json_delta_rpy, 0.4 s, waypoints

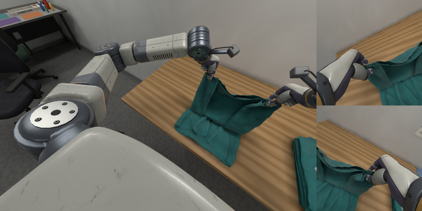R 595 -113 234, -1 26 -97, 100 2 0, 0, tips 14 41 124, 16 56 125, 7 45 63, -10 43 56, -22 41 51. L 591 123 232, 0 -26 -97, -100 -2 0, 0, tips 16 -43 122, 16 -58 125, 6 -45 63, -10 -43 56, -22 -42 51. Base. Head 39 54. Camera 107 46 609, 46 37 -81, 63 -78 0

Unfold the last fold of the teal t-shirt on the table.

{"right": {"position": {"x": 55.1, "y": 1.2, "z": -12.2}, "rotation": {"roll": 0.1, "pitch": -0.2, "yaw": -0.1}, "thumb": {"thumb_x": 3.0, "thumb_y": 19.0, "thumb_z": -7.0}, "index": {"index_x": 4.0, "index_y": -20.0, "index_z": -8.0}, "middle": {"middle_x": 0.0, "middle_y": 0.0, "middle_z": -0.2}, "ring": {"ring_x": -0.1, "ring_y": 0.2, "ring_z": -0.2}, "little": {"little_x": 0.9, "little_y": 0.1, "little_z": 0.5}}, "left": {"position": {"x": 54.5, "y": 0.4, "z": -12.4}, "rotation": {"roll": 0.0, "pitch": -0.2, "yaw": 0.1}, "thumb": {"thumb_x": 4.0, "thumb_y": -29.7, "thumb_z": -16.4}, "index": {"index_x": 6.9, "index_y": 35.0, "index_z": -20.2}, "middle": {"middle_x": 0.0, "middle_y": 0.0, "middle_z": 0.3}, "ring": {"ring_x": -0.3, "ring_y": 0.0, "ring_z": -0.4}, "little": {"little_x": 0.4, "little_y": 0.0, "little_z": 0.0}}}
